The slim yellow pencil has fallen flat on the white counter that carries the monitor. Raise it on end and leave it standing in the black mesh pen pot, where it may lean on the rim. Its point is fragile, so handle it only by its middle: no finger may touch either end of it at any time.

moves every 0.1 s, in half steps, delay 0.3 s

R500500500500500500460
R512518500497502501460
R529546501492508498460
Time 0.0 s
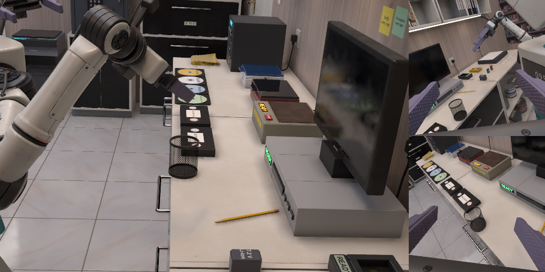C523 R481576501532550581573541446128e417601429 L382565611565507424424514436128e314631651

R546572504488512497500
R555586505485514498460
R561594504485516498460e487506499
R561596504483516497460e491504499
R561596504483518497477e494498499
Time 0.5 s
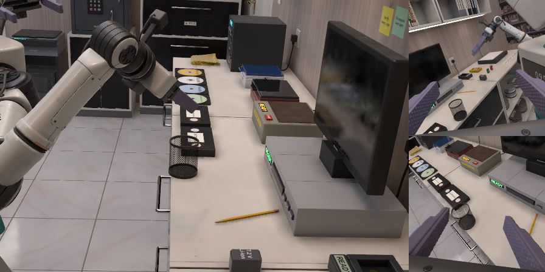C523 R488587502537555575570537439088e415603429 L382565611565507424424514436128e314631651

R561598504480518498500e505492499
R559598503480518498500
R559598503483518497500
R556596503481518496500
R554598504481518496500e534478506
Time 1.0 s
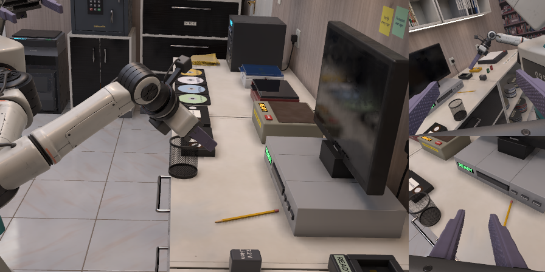C523 R505614503549565559560524424040e414602428 L382566611565507424424514436128e314631651

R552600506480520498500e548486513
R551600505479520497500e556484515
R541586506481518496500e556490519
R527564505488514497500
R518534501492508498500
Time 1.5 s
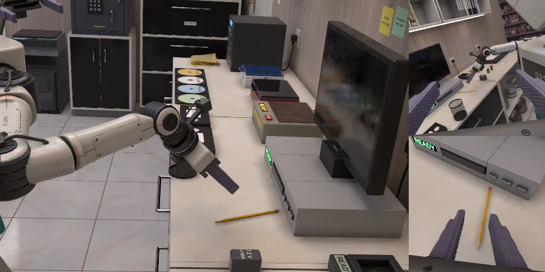C523 R520640505558572538547509412040e422597430 L382565611565507424424514436128e314631651

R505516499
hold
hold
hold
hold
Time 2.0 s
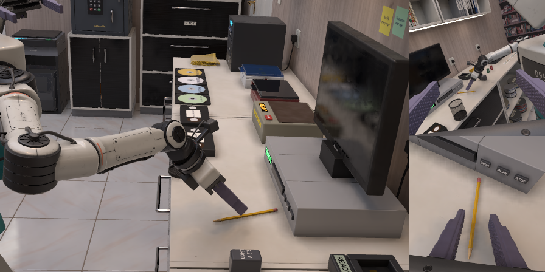C523 R525652506562573527540500408040e431596433 L382565611565507424424514436128e314631651

R481502524500506500500
R462502547500512500500
R458500554500512500500
R464500544500510500500
R478500524
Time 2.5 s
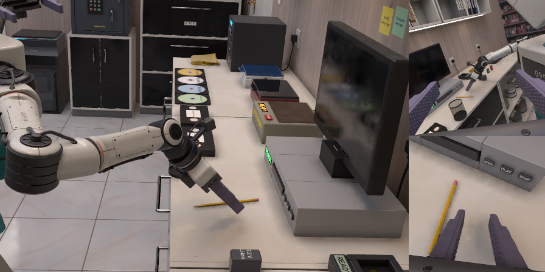C523 R522653509563573525537500407040e432596434 L382565611565507424424514436128e314631651

hold
hold
hold
R487494511
R476492521500502500500
R496512523500504500500
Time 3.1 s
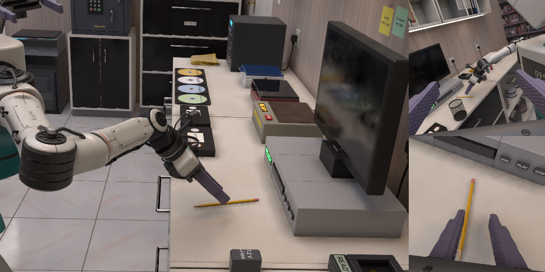C523 R516652516565573521531500405040e437596436 L382565611565507424424514436128e314631651

R523538523e539502524
R529540517
R522524511
R512510503
R506508501
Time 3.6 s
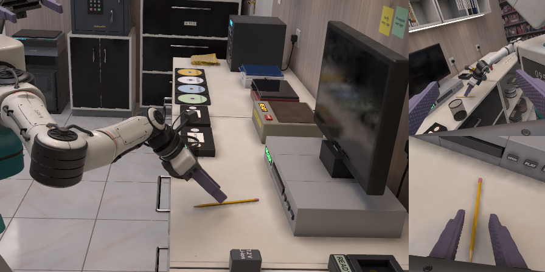C523 R515654520565573520530500405040e442595439 L381565611565507424424514436128e314631651

R504506500
hold
hold
hold
R500500500500500500460
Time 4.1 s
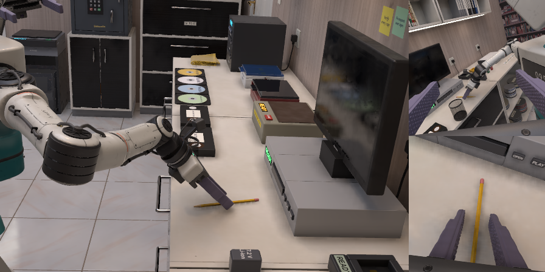C523 R519659522565573520530500405040e445595441 L382565611565507424424514436128e314631651

hold
hold
hold
hold
hold
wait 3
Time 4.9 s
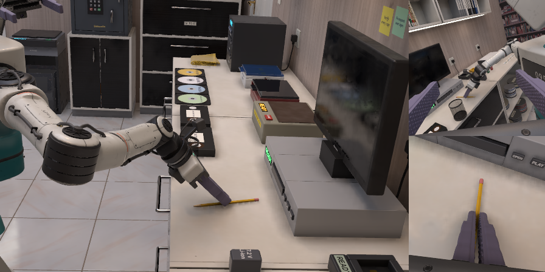C523 R519659522565573520530500405005e445595441 L382565611565507424424514436128e314631651

hold
R499474502510506503500
R498444503519510507500
R494426506526512511500
R491422511530514513500
R488422516528516515500e493512496
R483426520528516515500e501516503
R481434524527516516500
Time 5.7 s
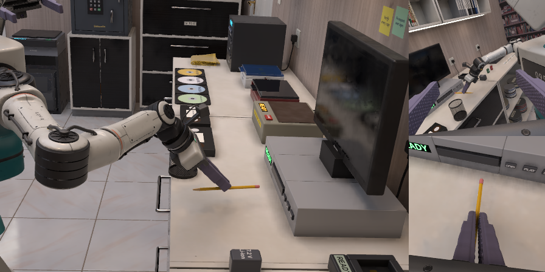C523 R518647523562574527522516404005e442596439 L382565611565507424424514436128e314631651

R477440526529516517500
R475444530528516519500
R473446533525514520500
R471452536525514520500
R470458538524516522500
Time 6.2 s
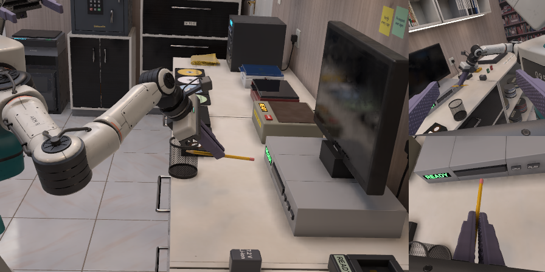C523 R513628529556574538503544410005e442599439 L382565611565507424424514436128e314631651

R467462539523516523500
R466466541523516523500
R466470541522516525500
R465472542521516527500
R466478541520516526500
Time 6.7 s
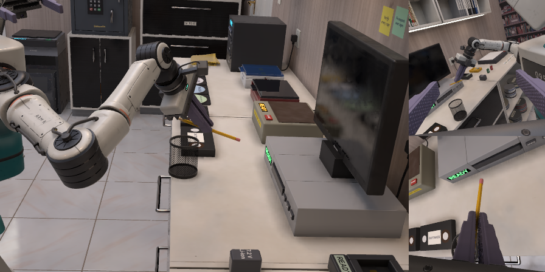C523 R504616539547575547479561424005e448597443 L382565611565507424424514436128e314631651

R466482541520516526500
R467484539519516527500
R467488539516516528500
R470492535515516530500
R472494535515516530500
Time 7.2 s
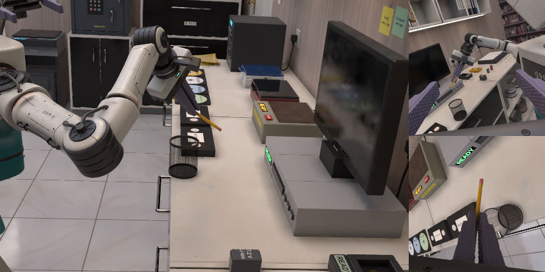C523 R495610551536575555453566442005e453594448 L382565611565507424424514436128e314631651

R474498531515516530500
R476502528512516531500
R478504524510516529500
R481506519509516531500
R486508515508516533500
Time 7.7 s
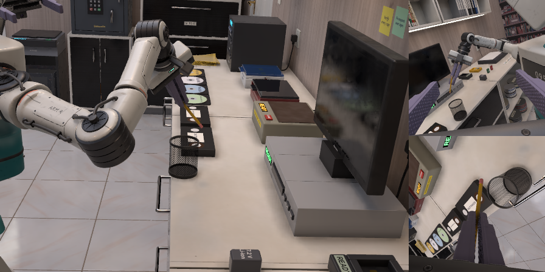C523 R488608559525576560430557458005e458591452 L382565611565507424424514436128e314631651

R491510511508516530500
R496508507504512524500
R498506503502508515500
R497504501502504508500
R500502500501502503500
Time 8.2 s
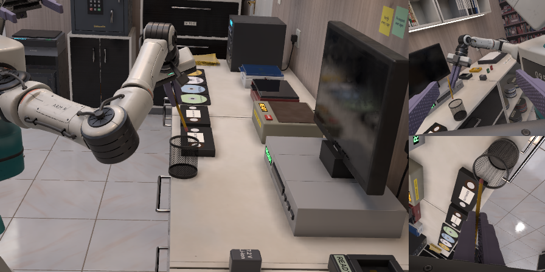C523 R483610564512576564409534475005e460590454 L382565611565507424424514436128e314631651

hold
hold
R506518501500504507500
R512538503500510516500
R520558502501514526500
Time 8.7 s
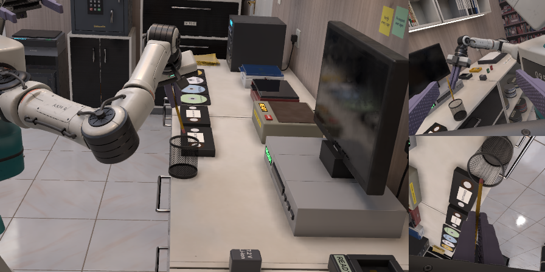C523 R483611565509576564407529478005e460590455 L382565611565507424424514436128e314631651

R522568502501516529500
R522574502501516529500
R521574501501514526500
R513562501500508516500
R504548500
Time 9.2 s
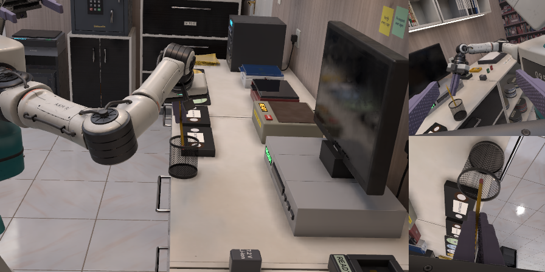C523 R487624565501577564401510489005e460591454 L382565611565507424424514436128e314631651

R500530500
R500516500
R500508500
hold
hold
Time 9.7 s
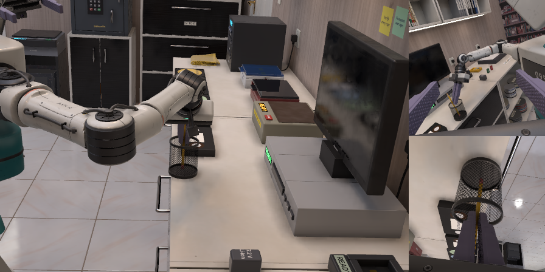C523 R490638565496577564400500494005e460591455 L382565611565507424424514436128e314631651

hold
R500498500500500500521
hold
hold
hold
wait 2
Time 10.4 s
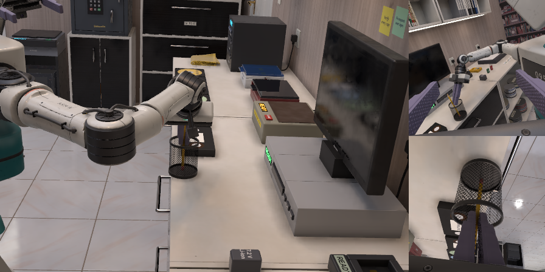C523 R490638565496577564400500494010e460592455 L382565611565507424424514436128e314631651

R500488493
R502466478
R502442462
R503424448
R503412444
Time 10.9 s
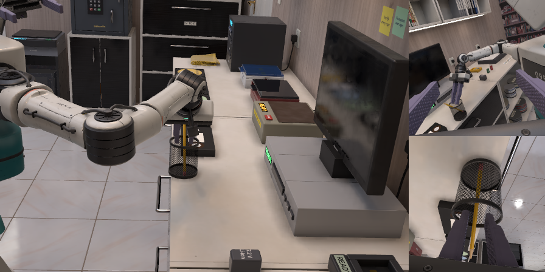C523 R490636564496577564400500494026e459591454 L382565611565507424424514436128e314631651

R503408444
R502420450
R501442463
R501464479
hold
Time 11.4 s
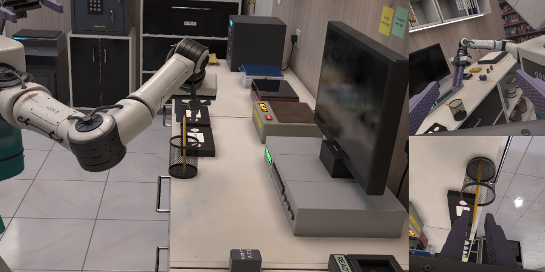C523 R491614550497576564400501494026e455592449 L382565611565507424424514436128e314631651

R500498500
hold
hold
hold
hold
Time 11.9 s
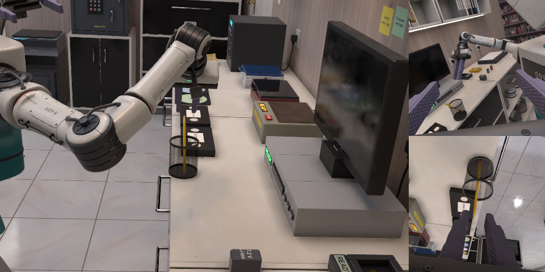C523 R491608546496577564400500494026e455591449 L382565611565507424424514436128e314631651

hold
hold
hold
hold
hold
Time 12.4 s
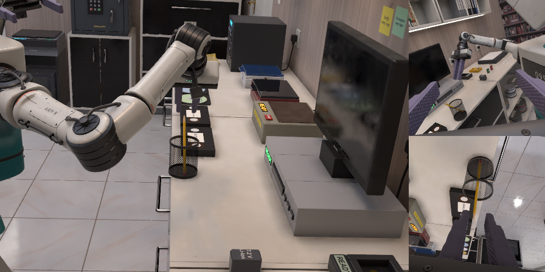C523 R491608546496577564400500494026e455591449 L382565611565507424424514436128e314631651

done
